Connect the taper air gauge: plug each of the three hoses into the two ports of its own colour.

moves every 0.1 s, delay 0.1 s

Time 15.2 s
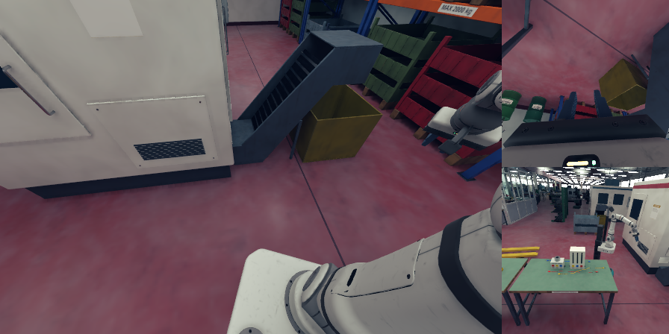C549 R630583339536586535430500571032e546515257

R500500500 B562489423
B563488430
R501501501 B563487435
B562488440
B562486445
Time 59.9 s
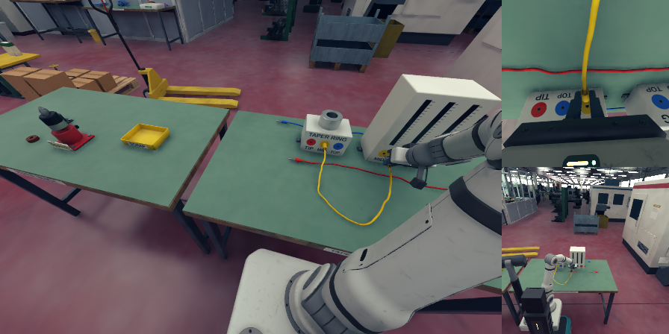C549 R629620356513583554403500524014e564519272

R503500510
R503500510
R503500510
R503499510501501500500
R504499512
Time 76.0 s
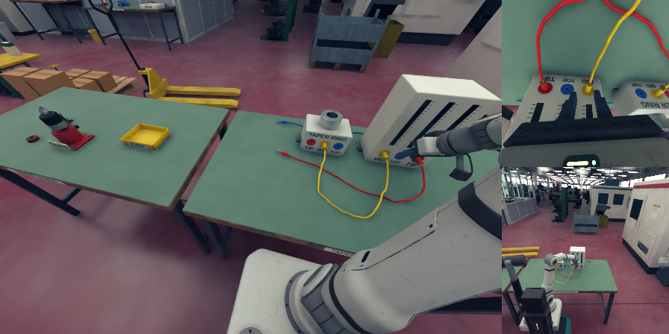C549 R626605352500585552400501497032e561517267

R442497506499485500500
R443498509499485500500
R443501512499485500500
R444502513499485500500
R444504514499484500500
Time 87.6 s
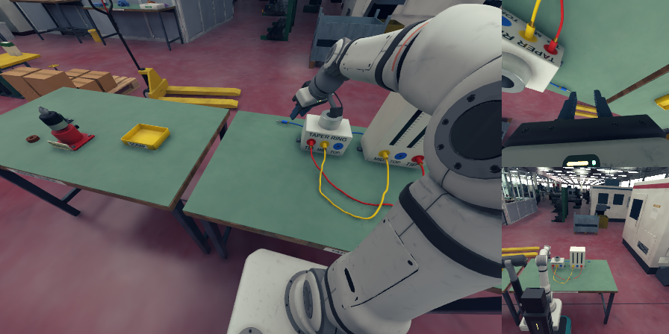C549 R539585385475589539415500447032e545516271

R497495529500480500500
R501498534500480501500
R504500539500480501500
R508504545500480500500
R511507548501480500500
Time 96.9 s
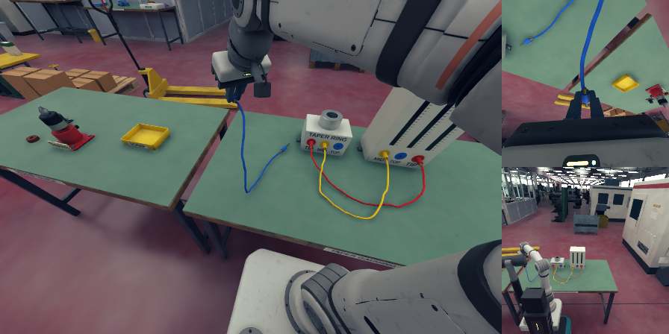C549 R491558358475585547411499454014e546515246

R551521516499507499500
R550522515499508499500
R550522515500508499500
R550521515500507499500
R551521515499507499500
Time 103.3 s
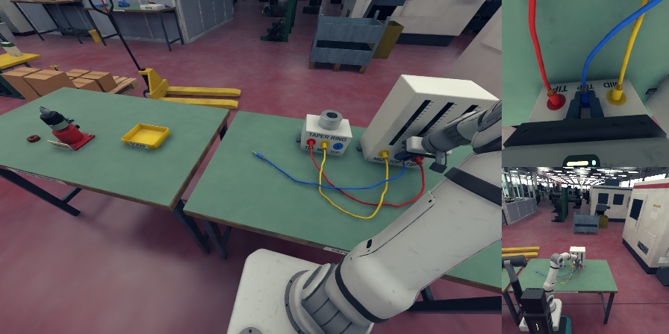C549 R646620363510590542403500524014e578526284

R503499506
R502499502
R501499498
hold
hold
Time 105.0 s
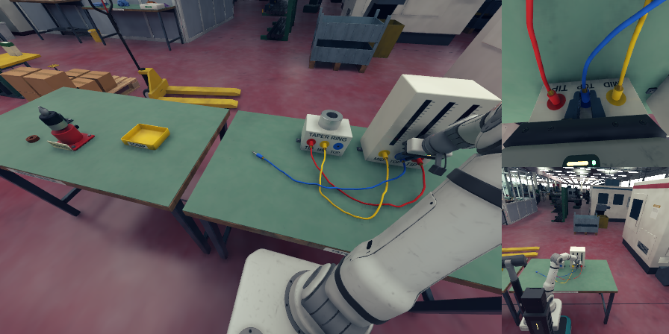C549 R645620362511589545403500525026e576525281

hold
hold
R500499499
R499493495
R498482489
R489473486500499499500
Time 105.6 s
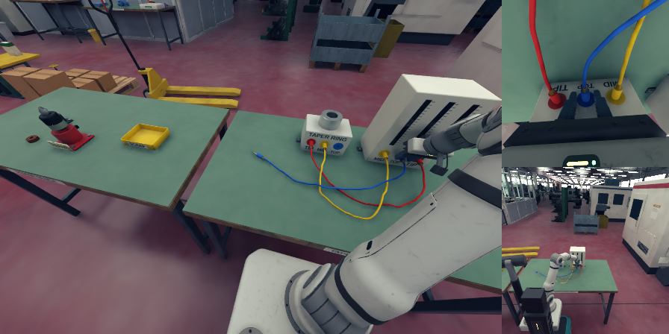C549 R645617360511589545403500525032e575524279

R477468485500496500500
R463473489500492500500
R452483495500489500500
R444492501500487500500
R442495503500487500500
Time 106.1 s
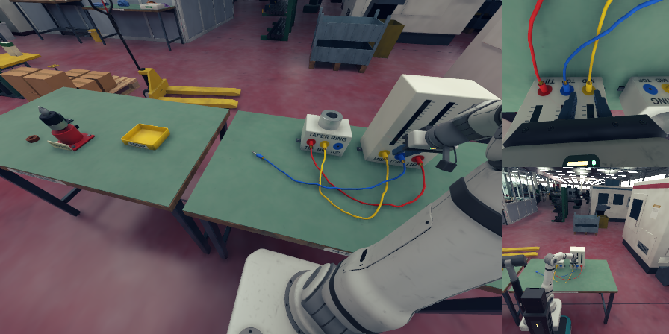C549 R626606356506588546401501510032e561518269

R443495502500487501500
R443496503500486501500
R443497503500486501500
R443498504500486500500
R443499506500486500500
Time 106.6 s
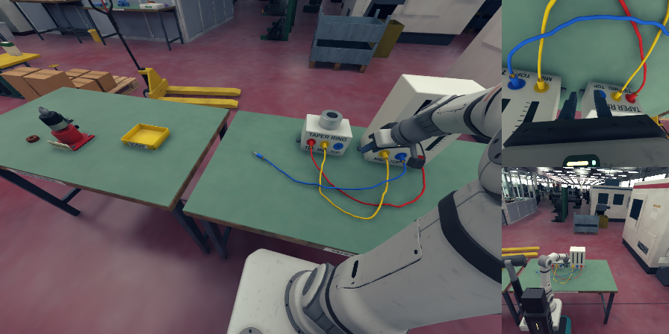C549 R596604358494588546401501487032e549515261

R443500507500486501500
R443502508500486501500
R443503509500486501500
R444505510500486500500
R444505511500486500500
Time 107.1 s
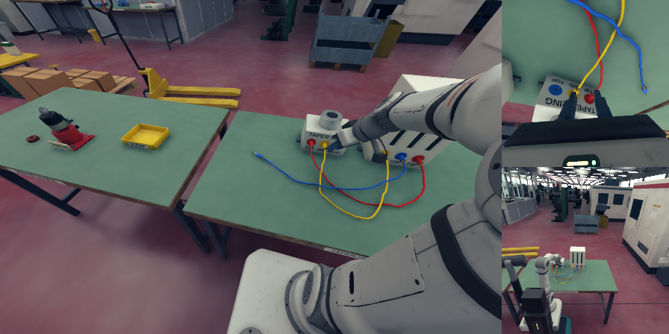C549 R567605362483588544407501463032e545515257

R444506511500486501500
R444507512500486501500
R445508513500486501500
R445509514500486501500
R446510514500487501500
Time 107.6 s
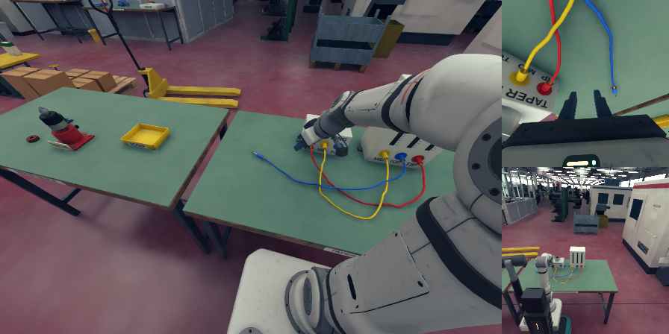C549 R539609368473589538419500441032e544515263

R447509514500487500500
R452508513500488500500
R459508512500490501500
R468507510501492501500
R475505508501494501500
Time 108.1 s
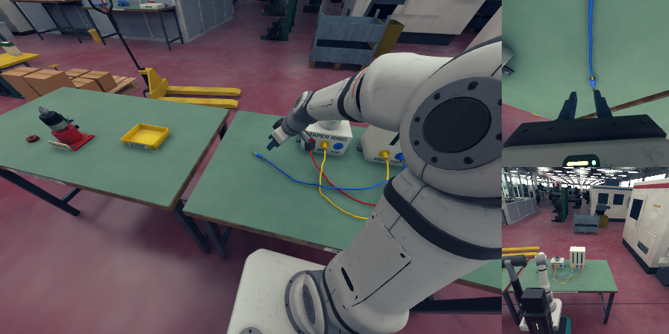C549 R516614373466589532432500427032e542517273

R484502505500496500500
R493501502500498500500
hold
hold
R500501500
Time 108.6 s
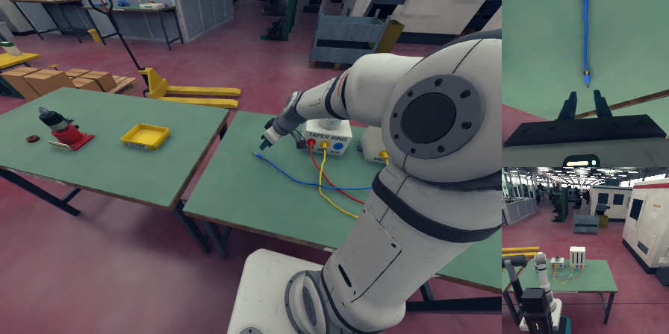C549 R512614375465588531435501424032e541517275

R498508501
R495516502500501501500
R493524503
R492527504
R494527503
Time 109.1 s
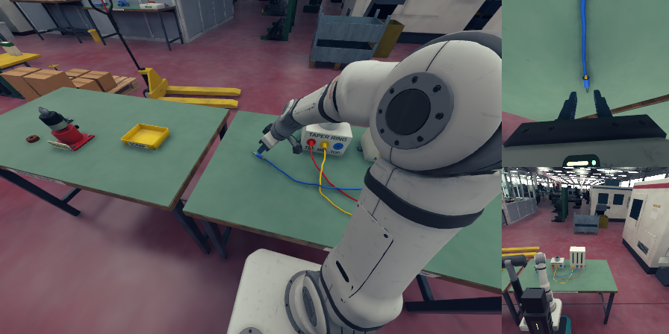C549 R509623376465588531434500425032e540519281

R496523502500501500500
R498518501
R499513501
R500507500
hold
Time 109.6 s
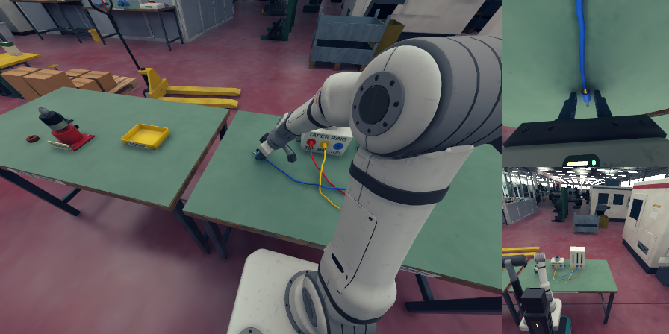C549 R508632376465588531433500426032e538521286

hold
R500500500500500500468
hold
hold
hold
hold
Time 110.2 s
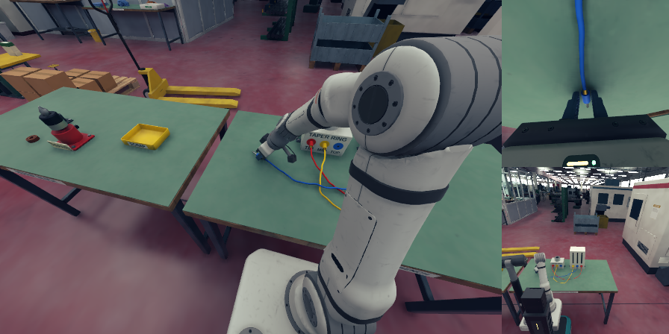C549 R508632376465588531433500426016e538521287

hold
hold
hold
R500487500
R501473500
R506459498500503500500
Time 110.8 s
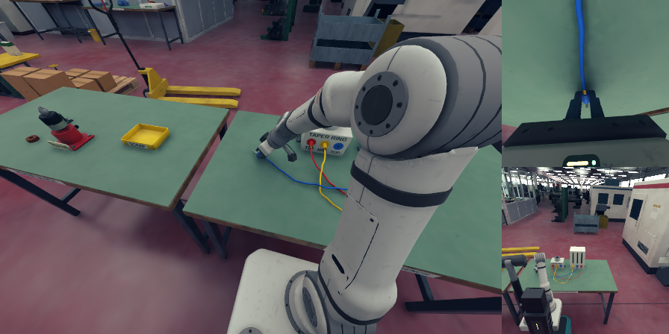C549 R508627376465588532433500426014e539520283

R513456496500506500500
R524462492500512500500
R534473488500517500500
R539484487500520500500
R540489487500520500500
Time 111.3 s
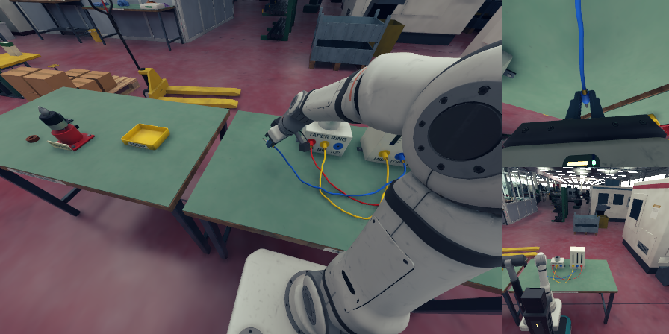C549 R521610372472588539418500443014e542516267

R541493487499520500500
R543494486499520500500
R545496487500521499500
R547497487500521499500
R550499487499520500500
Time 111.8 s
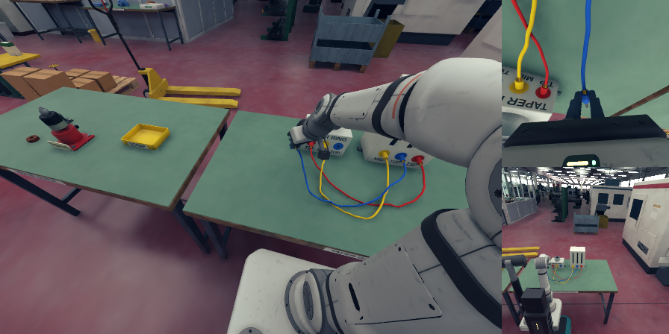C549 R544608365488588546403500475014e543515255

R553501487499520500500
R556504488500520499500
R557505489500520499500
R557507490500520499500
R554510492499518499500
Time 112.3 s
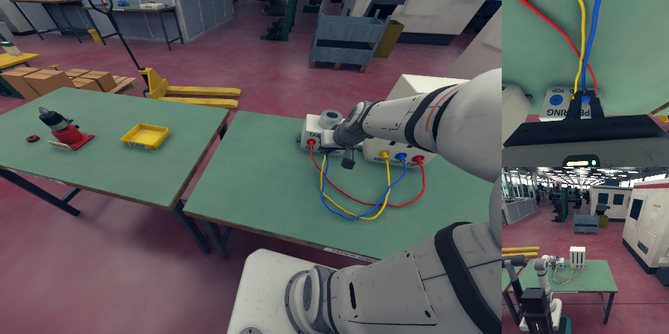C549 R572609359504588547401499510014e543515253

R542517499499513500500
R529523508500508500500
R515524513500504499500
R507518512
R502510507
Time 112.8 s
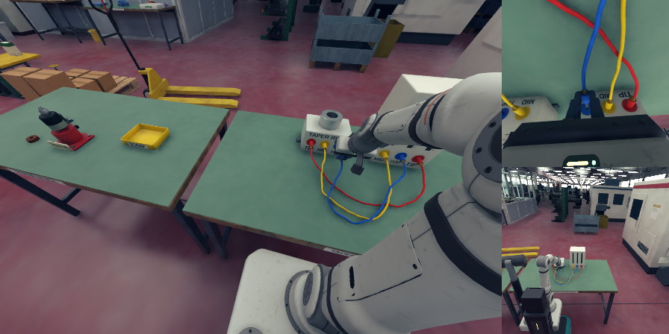C549 R585619362511589545403500524014e548515264

hold
hold
hold
R501500505
R502499509500501500500
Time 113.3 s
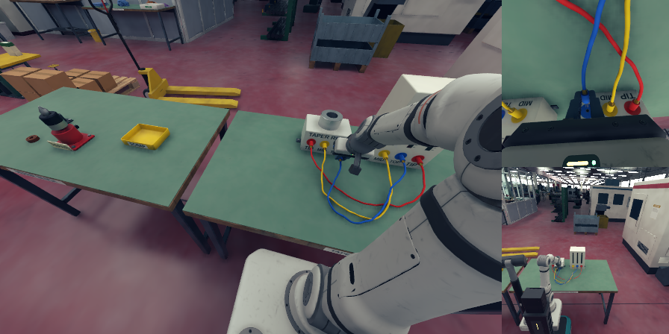C549 R585620363511588545403500524014e549516266

R502500511
R502500510
R502499510
R502499510
R502500510
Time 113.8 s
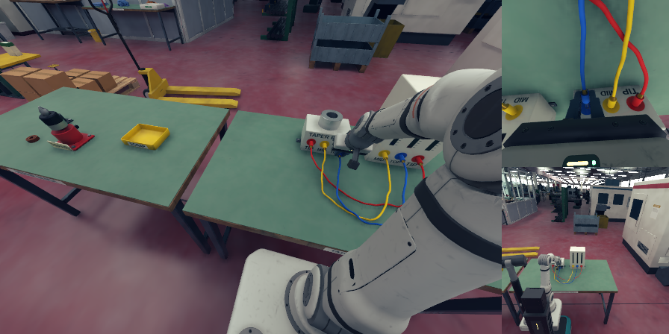C549 R587620369512589545403500525014e550516270

R503500511
R503499512
R503499512
R504499516501500500500
R505499516
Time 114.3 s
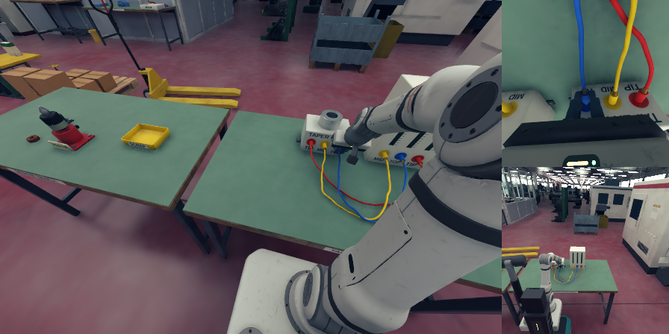C549 R588620373511589544403500525014e552517275

R505499518
R506499522
R506499523
R505499519
hold
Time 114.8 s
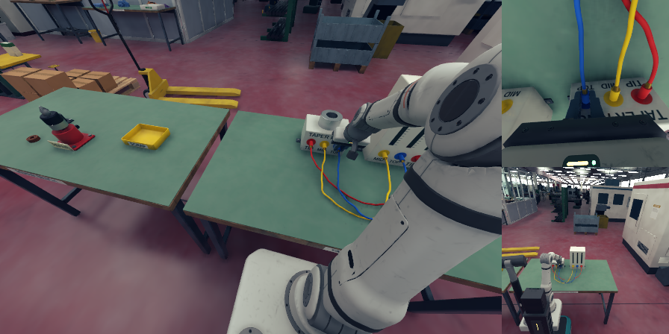C549 R589620377510590542403500525014e553518279

hold
R503499510
R502499506
R501499502
R500499499
R500499498
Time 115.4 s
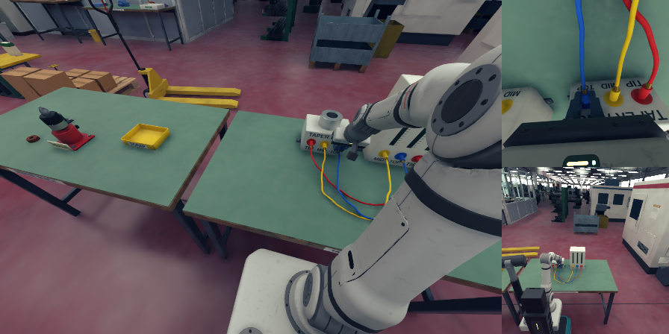C549 R588620376511589544403500525014e553518276

hold
hold
R500499500500500500500
hold
hold
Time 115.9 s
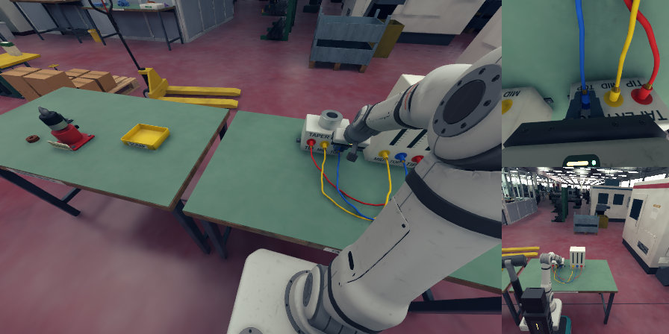C549 R588620375511589544403500525014e553518276

hold
R500500499500500500518
hold
hold
hold
hold
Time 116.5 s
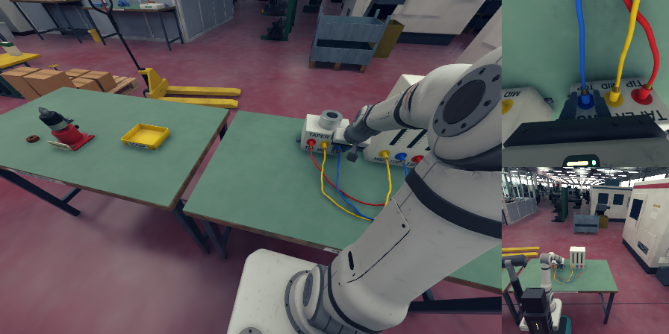C549 R588620375511589544403500525032e553518276

hold
R499496498
R498486493501500500500
R497475487
R496465481
R494459478
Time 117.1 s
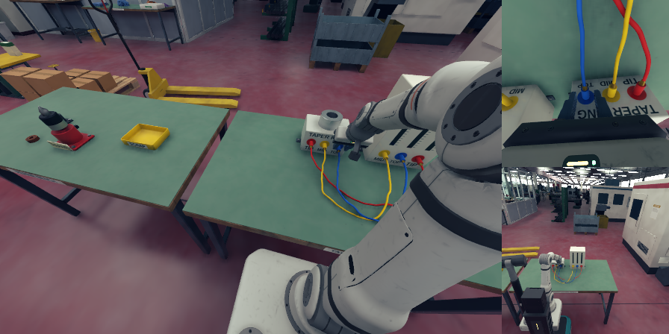C549 R587613372511589545403499525032e549516268

R494455477
R494455477
R494456478
R494459479
R495465482
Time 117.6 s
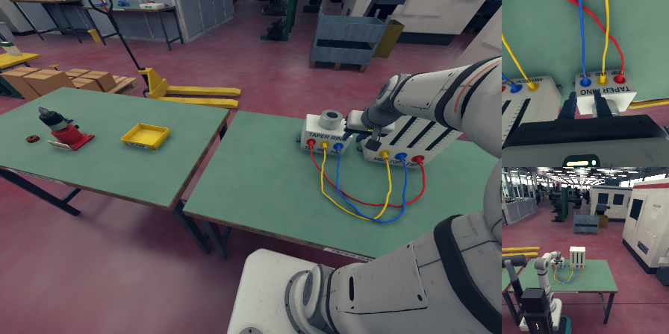C549 R584591360511588545403499525032e542515249

R496472486
R497479489
R498486492
R499493496
hold
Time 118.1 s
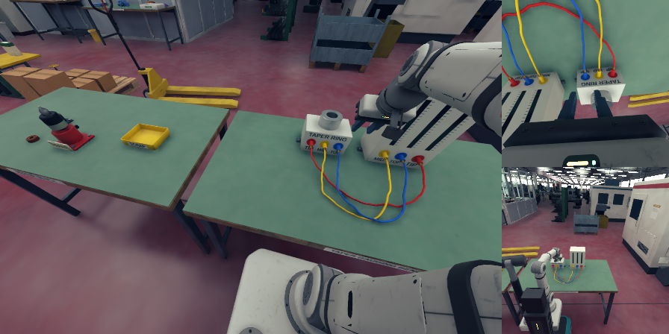C549 R583579354511589545403499525032e539515243

R500500501
hold
hold
hold
hold
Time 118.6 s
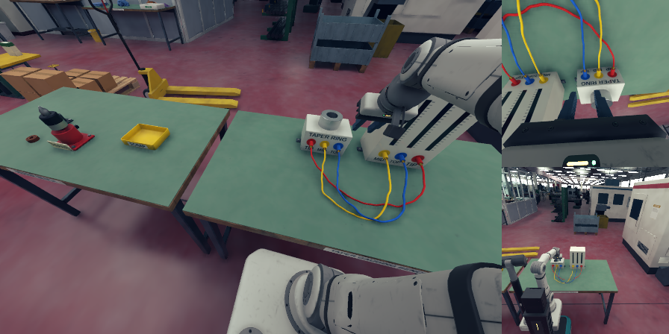C549 R583579354511589545403499525032e539515243

hold
hold
hold
hold
hold
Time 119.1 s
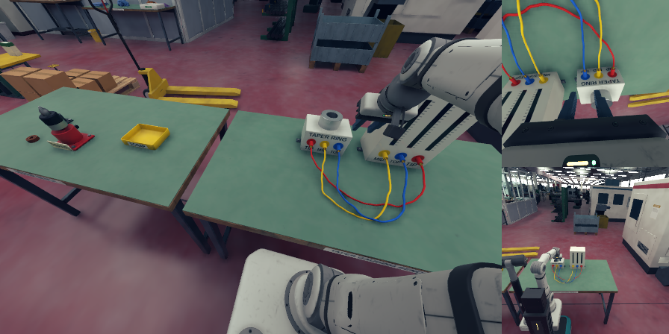C549 R583579354511589545403499525032e539515243

done
